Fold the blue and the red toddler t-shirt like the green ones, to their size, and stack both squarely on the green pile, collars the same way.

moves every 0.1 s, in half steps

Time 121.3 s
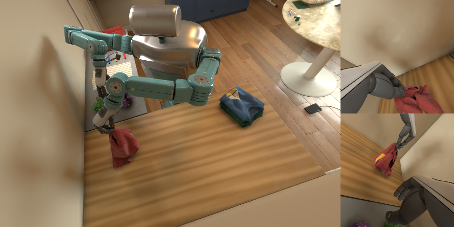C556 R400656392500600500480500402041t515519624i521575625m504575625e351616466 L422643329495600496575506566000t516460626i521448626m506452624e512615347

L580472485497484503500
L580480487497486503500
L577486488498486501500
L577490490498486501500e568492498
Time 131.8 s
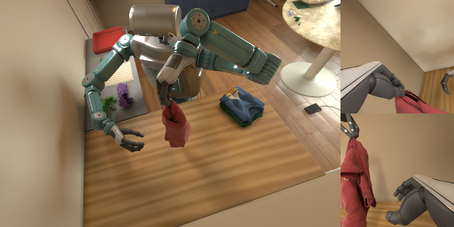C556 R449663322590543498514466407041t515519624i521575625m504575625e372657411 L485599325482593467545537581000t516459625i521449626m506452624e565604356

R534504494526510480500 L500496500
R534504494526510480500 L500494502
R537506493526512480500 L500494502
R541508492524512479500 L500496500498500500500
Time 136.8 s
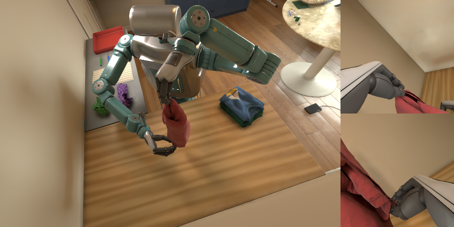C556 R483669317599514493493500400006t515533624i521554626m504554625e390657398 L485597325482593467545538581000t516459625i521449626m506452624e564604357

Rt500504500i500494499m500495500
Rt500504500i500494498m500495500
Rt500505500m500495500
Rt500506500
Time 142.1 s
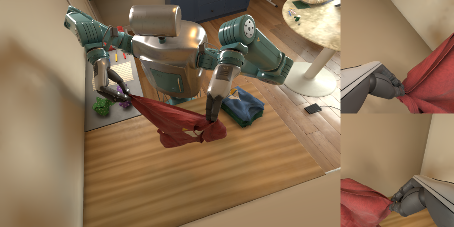C556 R452600332560577478466500406000t515538625i521550626m504545624e392581426 L516600310487593465531538587000t516459625i521449626m506452624e582614363

hold
hold
hold
hold
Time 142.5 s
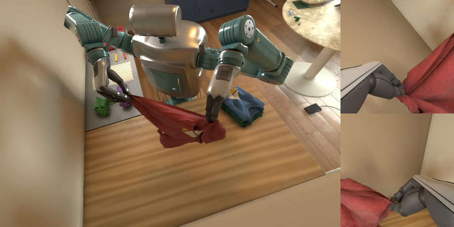C556 R452600332560577478466500406000t515538625i521550626m504545624e392581426 L516600310487593465531538587000t516459625i521449626m506452624e582614363

hold
Li497525486m499496499
Lm499490500
Li497526487m499490500
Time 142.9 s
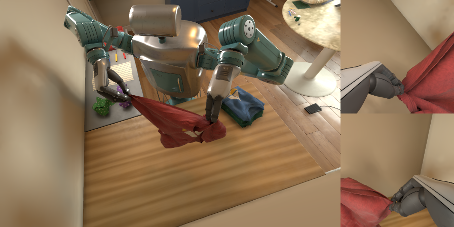C556 R452600332560577478466500406000t515538625i521550626m504545624e392581426 L516600310487593465531538587000t514451623i521451625m505445625e582614363

Lm500490499
Lm500489500
Li497522488m500488500
Lm500490500
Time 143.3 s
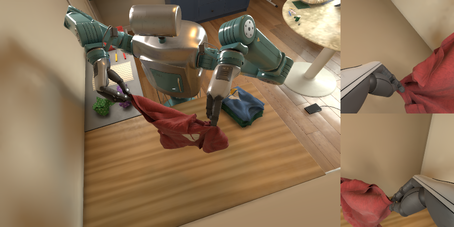C556 R452600332560577478466500406000t515538625i521550626m504545624e392581426 L516600310487593465531538587000t510438616i521457623m504427626e582614363

hold
hold
hold
hold
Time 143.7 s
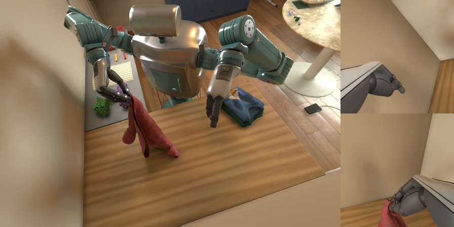C556 R452600332560577478466500406000t515538625i521550626m504545624e392581426 L516600310487593465531538587000t510436615i520458622m504422625e582614363

hold
hold
hold
hold
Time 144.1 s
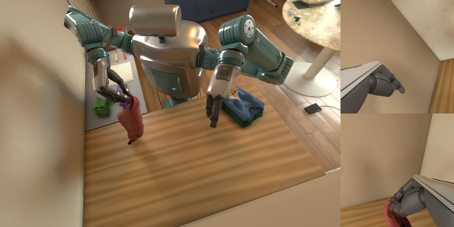C556 R452600332560577478466500406000t515538625i521550626m504545624e392581426 L516600310487593465531538587000t510436615i520458622m504422625e582614363

hold
hold
hold
hold
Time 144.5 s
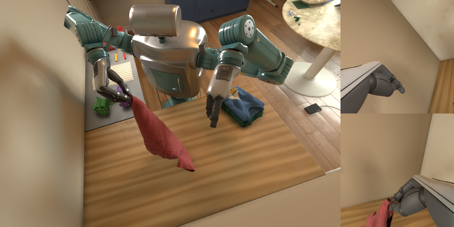C556 R452600332560577478466500406000t515538625i521550626m504545624e392581426 L516600310487593465531538587000t510436615i520458622m504422625e582614363

hold
hold
hold
hold
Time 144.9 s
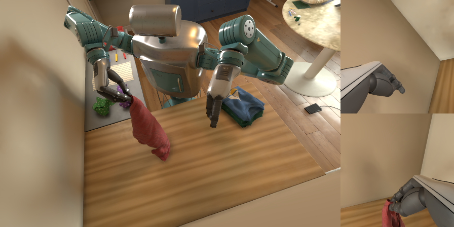C556 R452600332560577478466500406000t515538625i521550626m504545624e392581426 L516600310487593465531538587000t510436615i520458622m504422625e582614363

hold
hold
hold
hold
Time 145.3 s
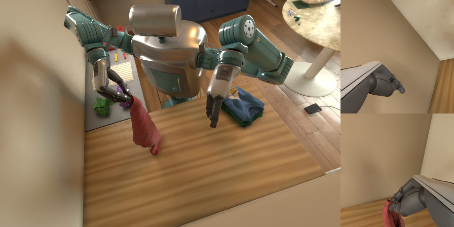C556 R452600332560577478466500406000t515538625i521550626m504545624e392581426 L516600310487593465531538587000t510436615i520458622m504422625e582614363

hold
hold
hold
hold
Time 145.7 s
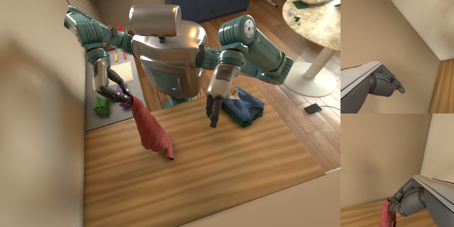C556 R452600332560577478466500406000t515538625i521550626m504545624e392581426 L516600310487593465531538587000t510436615i520458622m504422625e582614363

hold
hold
hold
hold
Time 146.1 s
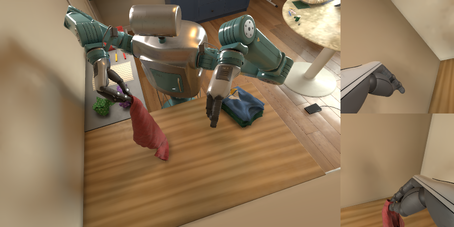C556 R452600332560577478466500406000t515538625i521550626m504545624e392581426 L516600310487593465531538587000t510436615i520458622m504422625e582614363

hold
hold
hold
hold
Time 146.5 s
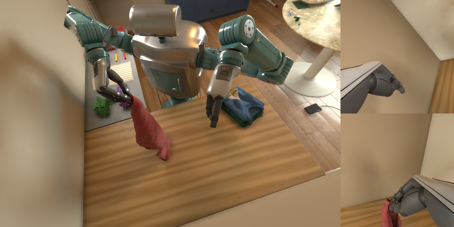C556 R452600332560577478466500406000t515538625i521550626m504545624e392581426 L516600310487593465531538587000t510436615i520458622m504422625e582614363

hold
hold
hold
hold
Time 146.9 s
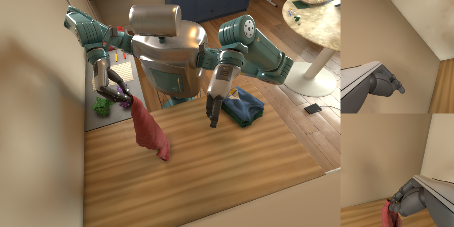C556 R452600332560577478466500406000t515538625i521550626m504545624e392581426 L516600310487593465531538587000t510436615i520458622m504422625e582614363

hold
hold
hold
hold
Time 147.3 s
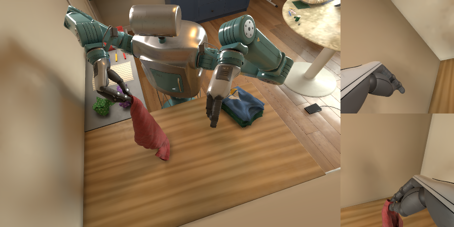C556 R452600332560577478466500406000t515538625i521550626m504545624e392581426 L516600310487593465531538587000t510436615i520458622m504422625e582614363

hold
hold
hold
hold
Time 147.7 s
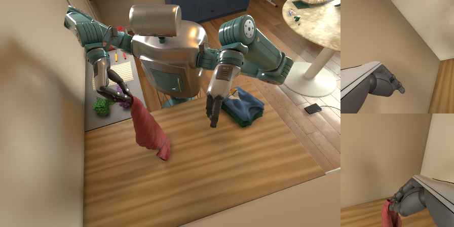C556 R452600332560577478466500406000t515538625i521550626m504545624e392581426 L516600310487593465531538587000t510436615i520458622m504422625e582614363

hold
hold
hold
hold
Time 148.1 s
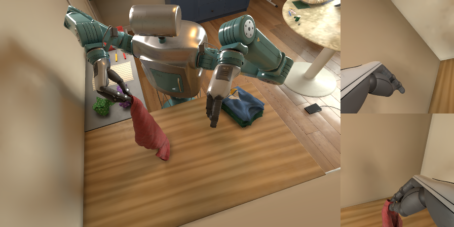C556 R452600332560577478466500406000t515538625i521550626m504545624e392581426 L516600310487593465531538587000t510436615i520458622m504422625e582614363

hold
hold
hold
hold
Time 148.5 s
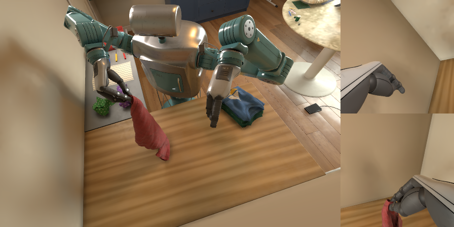C556 R452600332560577478466500406000t515538625i521550626m504545624e392581426 L516600310487593465531538587000t510436615i520458622m504422625e582614363

hold
hold
R500498500 Lt509485489i498513492m500503500
R502492500500498498500 L506506501502500507500t504518506i501487503m500514500
